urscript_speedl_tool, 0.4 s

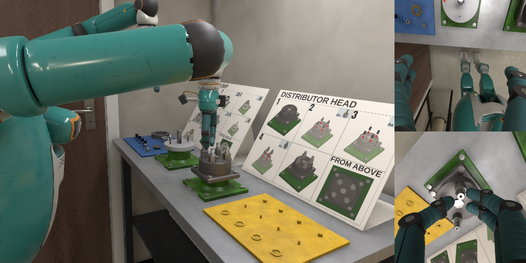R 33 220 793, 0 100 1, 15 -1 99, 16, tips 0 -17 146, 12 16 146, -12 16 146. L -155 79 942, 0 100 0, 49 0 -87, 126, tips 0 75 145, 12 -74 147, -12 -74 147. Base. Camera 355, 1 23 97, 100 -2 0

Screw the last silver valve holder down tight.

speedl(in_tool([0.002, 0.011, -0.001, 0.00, 0.01, -2.06]), a=5) # right
rq_move(224) # right
set_thumb([0.000, 0.000, 0.000]) # right
set_index([0.000, 0.000, 0.000]) # right
set_middle([0.000, 0.000, 0.000]) # right
speedl(in_tool([0.000, 0.000, 0.000, 0.00, 0.00, 0.00]), a=5) # left
rq_move(0) # left
set_thumb([0.000, 0.000, 0.000]) # left
set_index([0.000, 0.000, 0.000]) # left
set_middle([0.000, 0.000, 0.000]) # left
set_base([0.000, 0.000, 0.000])
